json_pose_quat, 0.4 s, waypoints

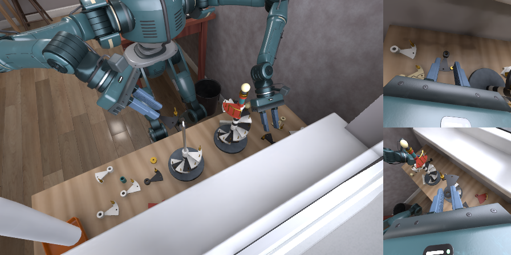R 522 -224 307, 46 55 -70, 76 -65 -1, 18. L 632 172 63, 70 -15 -70, -21 -98 0, 32. Base. Camera 833 -307 677, -49 29 -82, 53 85 -1
{"right": {"position": [0.522, -0.224, 0.307], "rotation": [0.165, -0.838, -0.386, -0.348], "gripper": 0.018}, "left": {"position": [0.632, 0.172, 0.063], "rotation": [0.042, 0.917, -0.099, 0.385], "gripper": 0.032}, "base": [0.000, 0.000, 0.000]}

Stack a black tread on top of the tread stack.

{"right": {"position": [0.529, -0.212, 0.309], "rotation": [0.216, -0.765, -0.515, -0.320], "gripper": 0.000}}
